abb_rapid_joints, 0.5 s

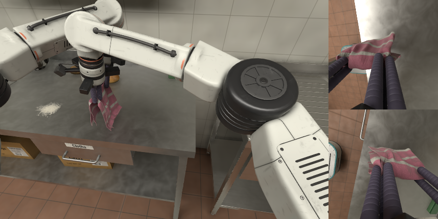R joints 113 -17 88 55 -44 -94 126, 582 320 1056, 16 25 -95, 40 87 30, 8. L joints 118 35 69 66 -17 -144 1, 674 328 1055, -20 22 -95, 97 15 -18, 8. Torso joints 650. Camera 141 15 1417, 75 10 -65, 14 -99 0
T_ROB_R: MoveAbsJ [112.7,-16.6,88.3,54.8,-43.8,-94.1,125.6], vmax, fine, tool0;
T_ROB_R: g_MoveTo 8.4;
T_ROB_L: MoveAbsJ [117.7,34.8,68.6,66.0,-16.6,-144.3,1.0], vmax, fine, tool0;
T_ROB_L: g_MoveTo 8.3;
Set_torso [650.1];

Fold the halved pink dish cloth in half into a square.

T_ROB_R: MoveAbsJ [110.0,-7.9,93.0,68.4,-43.5,-96.5,112.3], vmax, fine, tool0;
T_ROB_R: g_MoveTo 4.5;
T_ROB_L: MoveAbsJ [126.1,39.4,58.8,76.3,-10.4,-136.0,17.7], vmax, fine, tool0;
T_ROB_L: g_MoveTo 4.6;
